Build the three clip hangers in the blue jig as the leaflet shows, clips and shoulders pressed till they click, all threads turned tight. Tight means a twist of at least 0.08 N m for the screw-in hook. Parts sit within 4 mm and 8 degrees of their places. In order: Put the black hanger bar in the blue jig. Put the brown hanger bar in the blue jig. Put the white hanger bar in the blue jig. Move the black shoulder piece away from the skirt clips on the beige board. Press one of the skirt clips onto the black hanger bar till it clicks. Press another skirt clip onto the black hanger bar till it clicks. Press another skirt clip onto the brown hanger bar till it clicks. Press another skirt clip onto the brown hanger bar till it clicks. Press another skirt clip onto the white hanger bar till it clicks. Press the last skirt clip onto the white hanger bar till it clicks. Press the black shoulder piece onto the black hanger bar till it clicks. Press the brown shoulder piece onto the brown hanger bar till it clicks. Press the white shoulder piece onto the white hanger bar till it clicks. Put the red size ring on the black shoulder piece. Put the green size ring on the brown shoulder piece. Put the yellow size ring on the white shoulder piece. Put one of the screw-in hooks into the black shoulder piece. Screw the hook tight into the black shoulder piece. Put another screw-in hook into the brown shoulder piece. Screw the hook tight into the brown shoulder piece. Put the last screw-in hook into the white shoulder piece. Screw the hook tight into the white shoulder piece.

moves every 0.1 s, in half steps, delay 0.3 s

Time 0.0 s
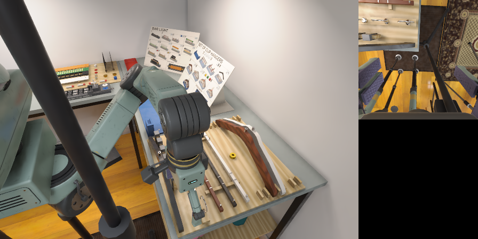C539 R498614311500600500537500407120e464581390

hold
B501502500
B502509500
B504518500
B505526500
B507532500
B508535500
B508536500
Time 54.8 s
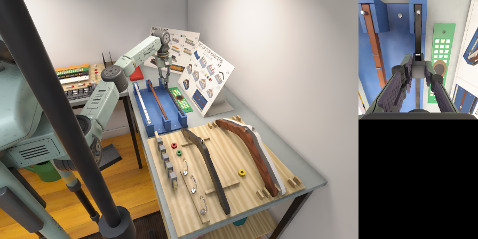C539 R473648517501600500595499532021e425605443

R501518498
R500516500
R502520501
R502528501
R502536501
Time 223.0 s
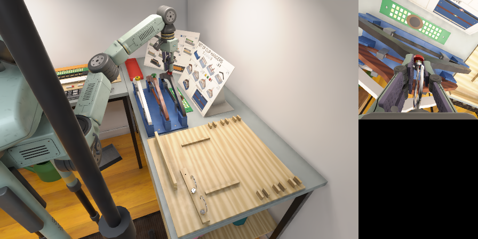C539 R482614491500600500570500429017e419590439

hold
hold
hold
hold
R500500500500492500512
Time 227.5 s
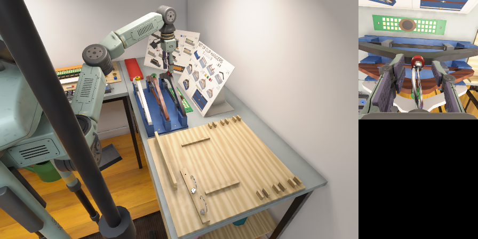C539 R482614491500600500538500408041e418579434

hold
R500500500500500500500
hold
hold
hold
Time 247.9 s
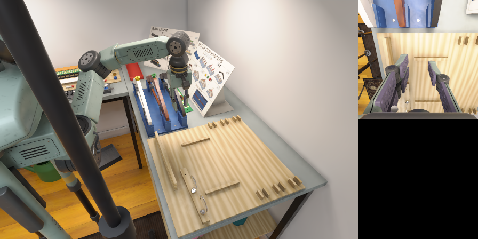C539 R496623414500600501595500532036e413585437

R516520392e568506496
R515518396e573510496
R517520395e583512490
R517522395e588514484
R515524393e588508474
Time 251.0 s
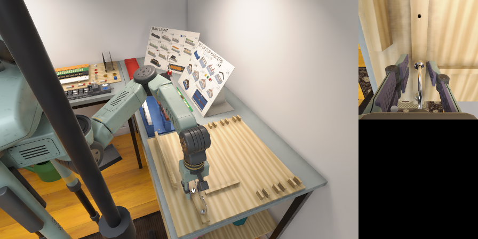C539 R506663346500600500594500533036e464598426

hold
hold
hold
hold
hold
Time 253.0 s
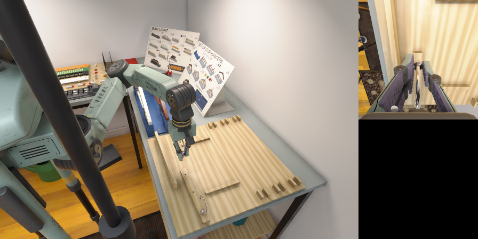C539 R496643378501600499594500533015e429598441

R471468592e420478491
R471468592e426480489
R470466594e439496492
R472468591e445490488
R474470592e448474481
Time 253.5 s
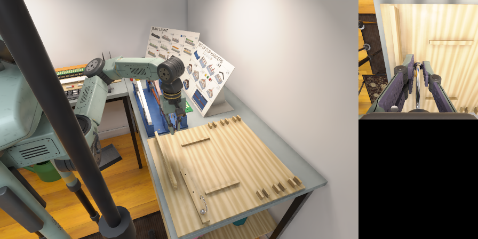C539 R488634403500600499594500533015e406594440

R472470591e460484485
R472470591
R471470595e472488487
R471470592e475468480
R471468592
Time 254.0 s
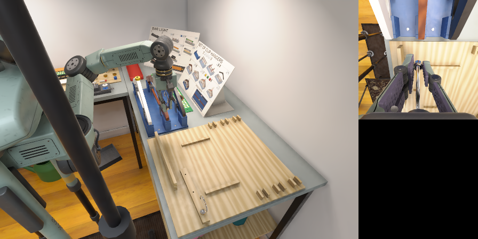C539 R480625429500600499594500533015e393592437

R472470591
R472472594
R472472594
R471472595
R471474595
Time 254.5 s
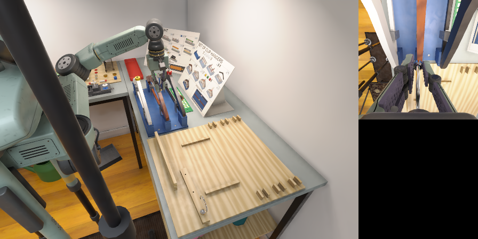C539 R471616454500600499594500533015e390588435

R475478588
R479486570
R487498551
R494502526
R499502507502502501500
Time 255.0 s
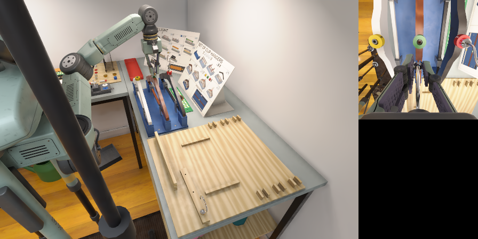C539 R463609479501600499594500533015e395587436

hold
R503500500
hold
R501506498502500501500
R501514498
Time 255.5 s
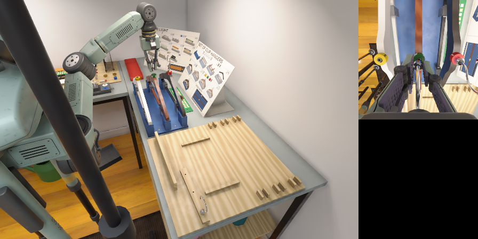C539 R462609484500600500595500532015e396587436

R502516501502500501500
R502514501
R501510498
R498508499
hold
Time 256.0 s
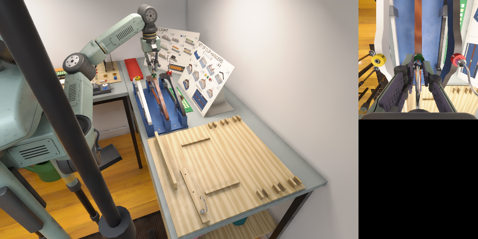C539 R462612484499600501595501532015e396588436

hold
hold
R499502502498514499500
R499502502497532497500e498498499
R499502502497558500500e498486493
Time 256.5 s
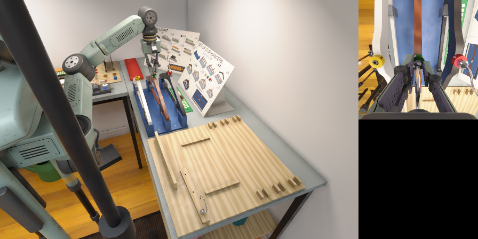C539 R462613484499600501595500532015e395589436

R499502502500582500500
R499502502500592500500
R500502500500594500500
R502502501500594500500
R502502501500586500500
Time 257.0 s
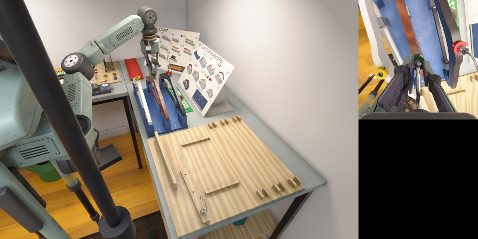C539 R462613484500600500598500482015e395589436

R500502500500554500500
hold
hold
R502502501500500500500
hold
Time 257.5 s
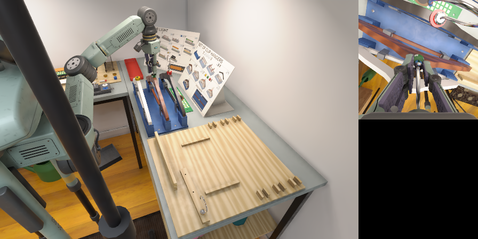C539 R462613484500600500565500424015e395591437

R500502500500500500534
hold
hold
hold
hold
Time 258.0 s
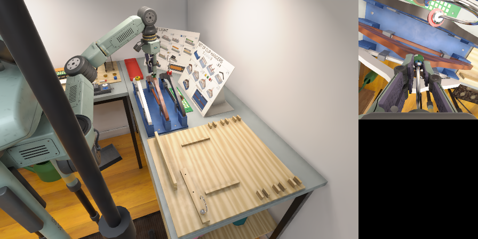C539 R462613484500600500564500423019e395591437

hold
hold
hold
R500500500500492500512
R500500500500458500500
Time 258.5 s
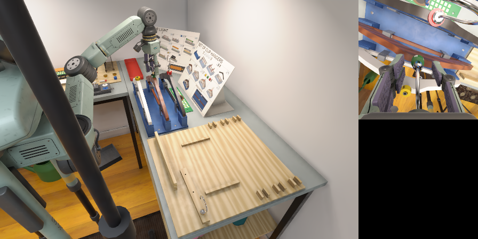C539 R462613484500600500564500423050e395591437

R500498500500420500500
R500498500502402501500
R499498502500400500500e496482492
R500500500500402500500
R500500500500400500500
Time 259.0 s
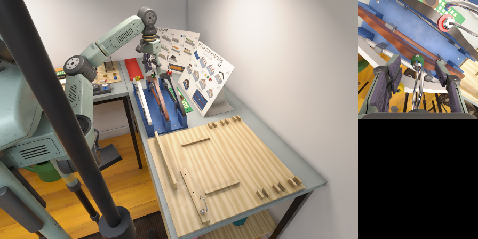C539 R462613484500600500590500456062e395589437

R500500500500400500500
R499500502500400500500e500502500
R500500500500400500500
R502502501500400500500e502502501
R500498500500400500500
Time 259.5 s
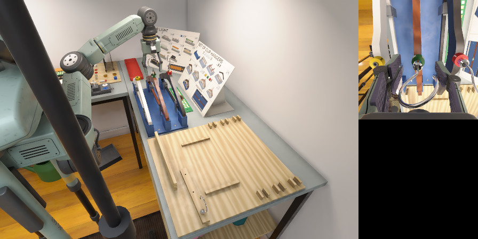C539 R462613484500600500589500546062e395586435

R500500500500400500500e500504503
R500500500500398500500
R500502500500400500500e500500500
R500500500502400501500e500502500
R500500500500400500474e500506503
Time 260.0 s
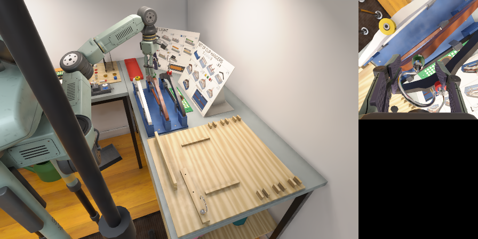C539 R462613484500600500514500599062e395586435

R500500500500400500500e500504503
R500500500500406500500
R500500500500442500500
R500500500500480500500
R500500500
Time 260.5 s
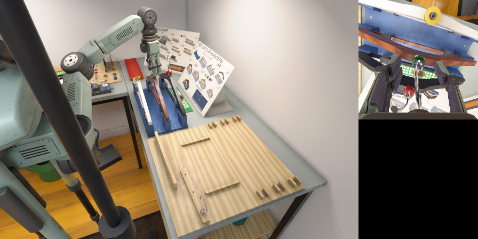C539 R462613484500600500428500570054e395586435

R500500500500500500465
hold
hold
hold
hold
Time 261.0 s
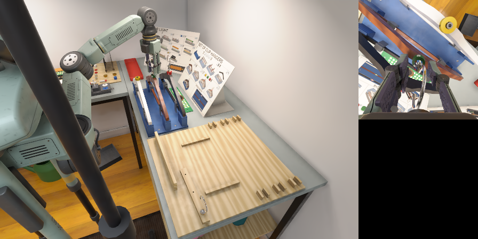C539 R462613484500600500417500556033e394586435

hold
hold
hold
hold
hold
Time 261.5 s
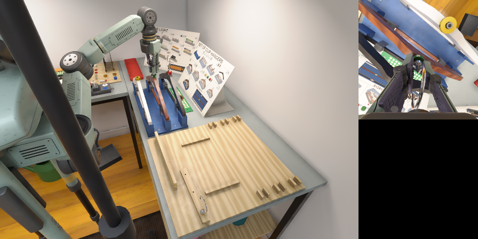C539 R462613484500600500417500556016e394586435

R500500500500508500500
R500500500500542500500
R500500500500580500500
R500500500500594500500
R500500500500600500500e500500500
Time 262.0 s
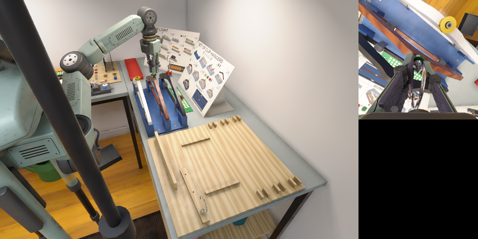C539 R462613484500600500422500562015e394586435

R500500500500598500500
R500500500500602500500
R500500500500602500500e502504501
R500500500500598500500e499488494
R500500500500600500500
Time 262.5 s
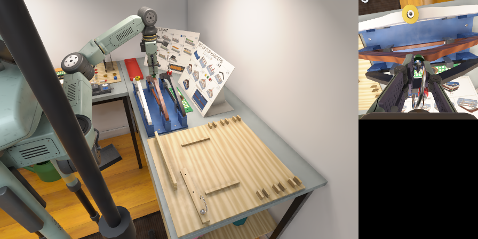C539 R462613484500600500500500600015e395589436

R500500500500600500500
R500500500500600500500e502506504
R500500500500600500500e498490496
R500500500500600500500
R500500500500598500500
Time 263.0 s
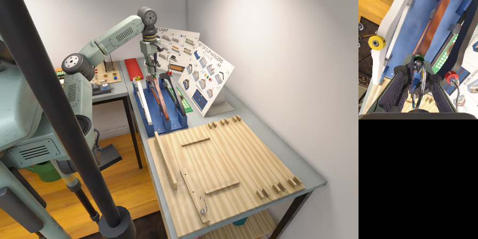C539 R462613484500600500581500558015e395589436

R500500500500600500500
R500500500500598500500e500492497
R500500500500602500500
R498500499500592500500e500500500
R500500500500558500500
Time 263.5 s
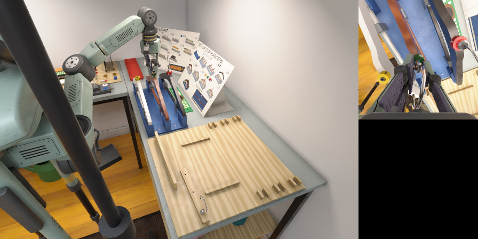C539 R462613484500600500595500468015e395589436

hold
hold
hold
R500500500500500500534
hold
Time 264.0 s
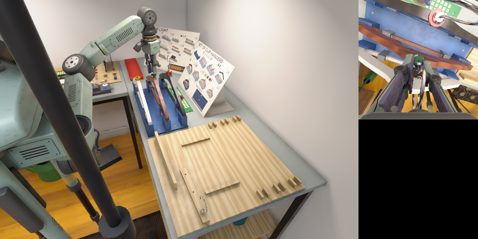C539 R462613484500600500565500424015e395589436

hold
hold
hold
hold
hold
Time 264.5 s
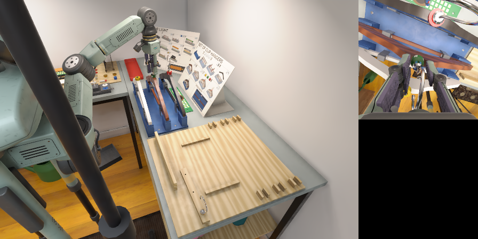C539 R462613484500600500564500424037e395589436

hold
R500500500500476500512
R500500500500434500500
R500498500502406501500
R500500500500400500500
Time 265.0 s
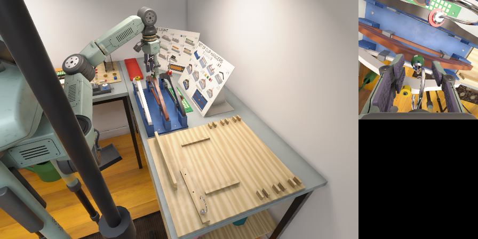C539 R462614484500600500570500428051e395589436

R500500500500398500500e498494499
R500500500500394500500e500502503
R501500498500398500500
R500500500500396500500e500500500
R500500500500396500500
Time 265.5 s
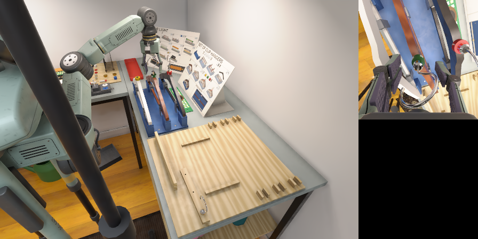C539 R462613484500600500599500514062e394586435

R500502500500398500500e502502501
R500500500500398500500e502506501
R502500501500396500500
R500498500500398500500e502500501
R500498500500398500500
